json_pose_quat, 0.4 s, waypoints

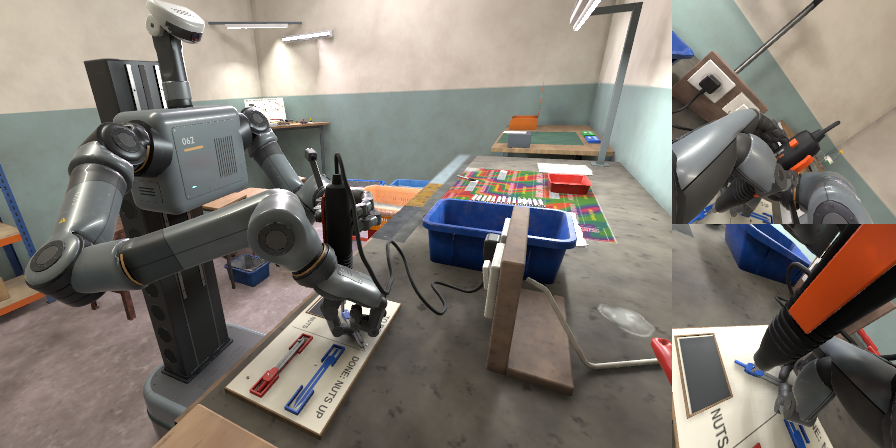R 644 -266 12, -1 -1 -100, 84 54 -2, 0, tips 17 34 108, 24 53 109, 6 45 63, -13 39 58. L 599 -226 189, 14 -99 3, -99 -14 -2, 37, tips 17 -22 124, 26 -75 125, 6 -75 124, -13 -38 60. Base. Camera 816 -664 370, -42 83 -37, 90 43 -5
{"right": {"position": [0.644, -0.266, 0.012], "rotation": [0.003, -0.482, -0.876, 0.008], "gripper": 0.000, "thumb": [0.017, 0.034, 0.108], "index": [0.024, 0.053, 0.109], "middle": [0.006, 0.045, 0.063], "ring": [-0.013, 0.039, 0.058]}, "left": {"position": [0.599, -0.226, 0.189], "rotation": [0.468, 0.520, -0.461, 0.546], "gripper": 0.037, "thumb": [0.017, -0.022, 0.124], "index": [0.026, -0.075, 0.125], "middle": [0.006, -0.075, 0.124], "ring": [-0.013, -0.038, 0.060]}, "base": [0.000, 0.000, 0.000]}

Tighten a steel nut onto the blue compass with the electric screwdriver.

{"right": {"position": [0.643, -0.266, 0.012], "rotation": [0.003, -0.481, -0.877, 0.008], "thumb": [0.018, 0.042, 0.104], "index": [0.024, 0.046, 0.104], "ring": [-0.013, 0.040, 0.058]}, "left": {"position": [0.599, -0.227, 0.190], "rotation": [0.468, 0.519, -0.462, 0.546], "gripper": 0.022, "thumb": [0.022, -0.057, 0.111], "index": [0.024, -0.057, 0.120], "middle": [0.006, -0.058, 0.119], "ring": [-0.013, -0.038, 0.059]}}
